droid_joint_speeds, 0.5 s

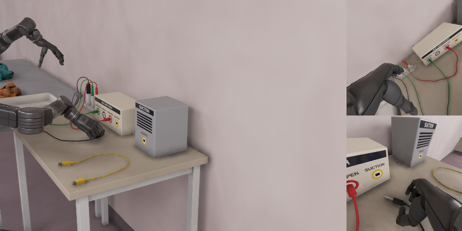R joints 93 62 -94 115 -140 81 -49, 553 -314 18, 44 23 -87, 47 -88 1, 22, tips 17 21 106, 17 73 107, 6 43 74, -10 40 66, -21 39 60. L joints 132 27 -83 93 90 -97 66, 473 74 308, 0 0 -100, -100 0 0, 96, tips 15 12 123, 21 -106 124, 4 -106 125, -13 -107 122, -28 -104 102. Torso joints 241. Base. Camera -140 -2013 702, 53 79 -31, 83 -55 2

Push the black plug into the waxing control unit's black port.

[-0.08, -0.05, -0.02, -0.07, -0.08, -0.08, 0.04, 0.87, 0.002, 0.010, 0.001, 0.003, -0.016, 0.000, 0.000, 0.000, 0.000, 0.000, 0.000, 0.000, 0.000, 0.000, 0.000, 0.00, 0.00, 0.00, 0.00, 0.00, 0.00, 0.00, 0.00, 0.000, 0.000, 0.000, 0.000, 0.000, 0.000, 0.000, 0.000, 0.000, 0.000, 0.000, 0.000, 0.000, 0.000, 0.000, 0.000, 0.000, 0.000, 0.000]
